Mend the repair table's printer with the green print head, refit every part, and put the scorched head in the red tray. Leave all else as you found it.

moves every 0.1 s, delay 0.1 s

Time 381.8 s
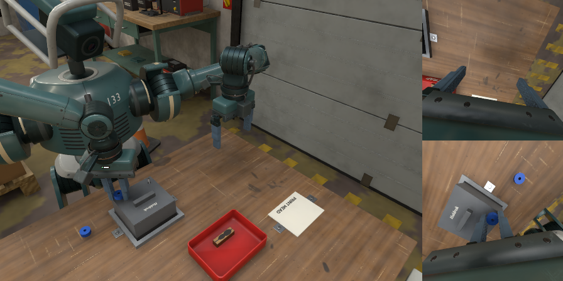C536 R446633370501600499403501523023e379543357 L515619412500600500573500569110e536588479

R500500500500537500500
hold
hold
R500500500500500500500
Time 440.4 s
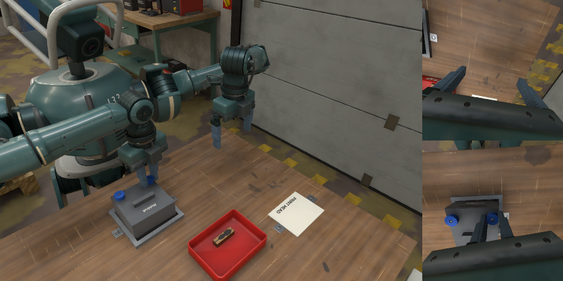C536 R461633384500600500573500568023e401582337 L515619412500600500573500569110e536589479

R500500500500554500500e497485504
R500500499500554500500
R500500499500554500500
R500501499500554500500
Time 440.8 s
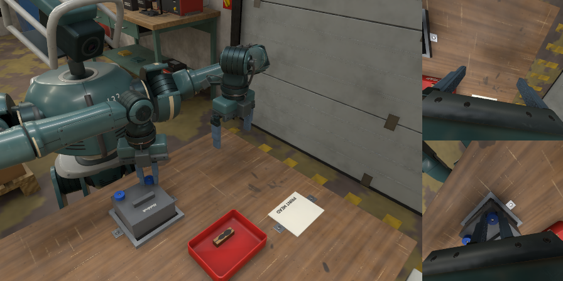C536 R461633384500600500600500507023e400578338 L515619412500600500573500569110e536589479

R500501500500554500500e497483507
R500501499500555501500
R500501499500554501500
R500500499500554500500
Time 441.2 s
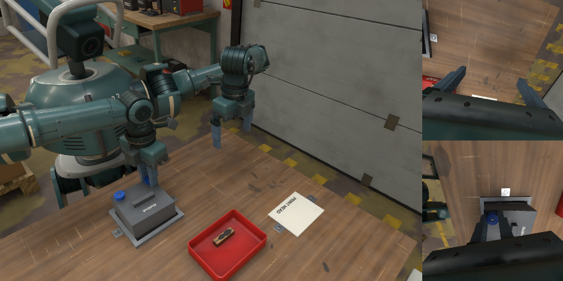C536 R461633384500600500569500427023e399570341 L515619412500600500573500569110e536589479

R500500499500553500500e496483509
R500500499500543500500
R500500499500534500500
R500500499500529500500
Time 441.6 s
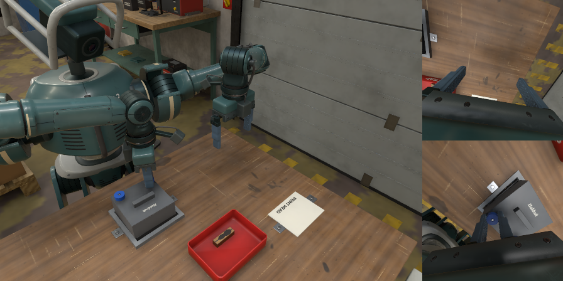C536 R461633384500600500511500401023e398564345 L515619412500600500573500569110e536589479

R500500500500527500500
R500500500500527500500
R500500500500526500500
R500500499500520500500
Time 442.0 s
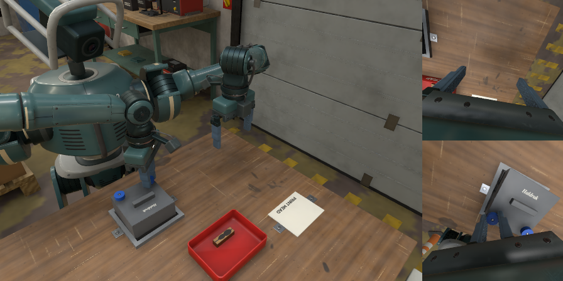C536 R461633384500600500473500404023e397561347 L515619412500600500573500569110e536589479

R500500500500491500500
hold
hold
hold
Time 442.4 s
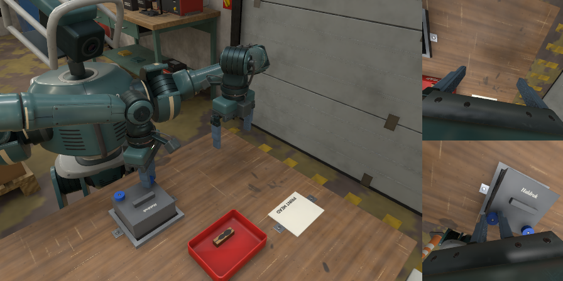C536 R461633384500600500480500402023e397562346 L515619412500600500573500569110e536589479

hold
R500500500500507500500
R500500500500513500500
R500500500500511500500
hold
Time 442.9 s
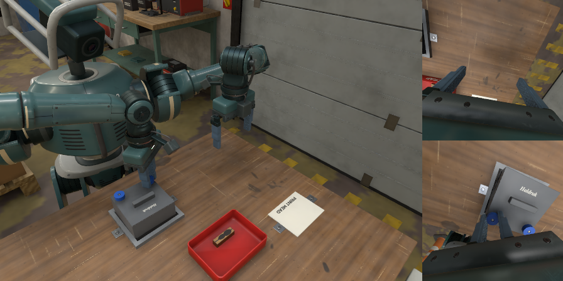C536 R461633384500600500471500404023e397561347 L515619412500600500573500569110e536589479

hold
R500500500500501500517
hold
hold
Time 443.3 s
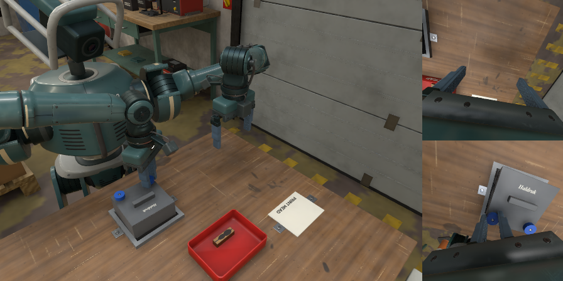C536 R461633384500600500468500405028e397561347 L515619412500600500573500569110e536589479

hold
hold
hold
R499479499
R496459495500497500511
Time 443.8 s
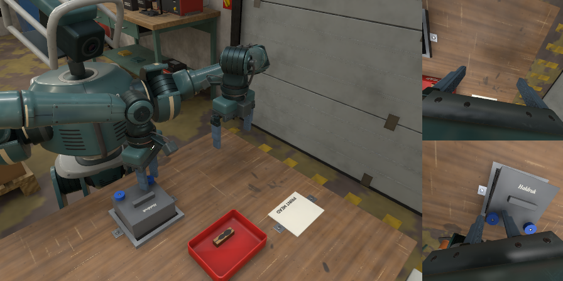C536 R461633384500600500467500405040e396560347 L515619412500600500573500569110e536589479

R487460484500482500500
R477475472500464500521
R470488464500453500500e464516473
R467494460500450500515e461520473
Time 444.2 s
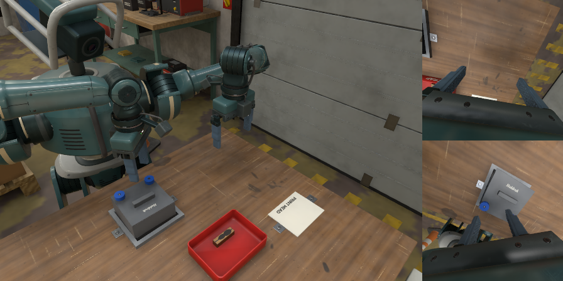C536 R455619376501600500501500400063e384561340 L515619412500600500573500569110e536589479

R466497459500449500500e460523475
R466497459500449500515
R467497460499449500500
R467497460499449500515
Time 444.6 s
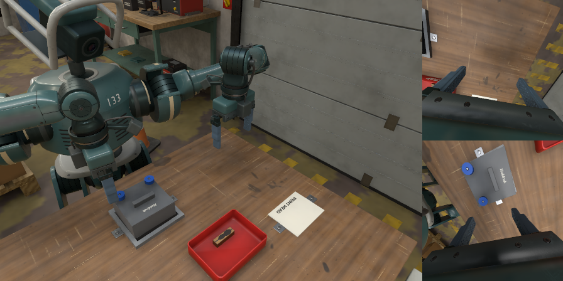C536 R440617359501600501568500427086e367572331 L515619412500600500573500569110e536589479

R466497459499448501500
R466497459500448501515e465520494
R467497459500448500500e466519497
R469497462500452500500e470517499
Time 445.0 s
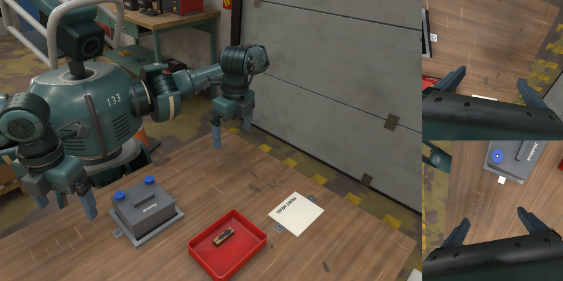C536 R426615342501600501600500492110e352581328 L515619412500600500573500569110e536589479

R480498476499469500500
R493499492
hold
R501500501500500501500
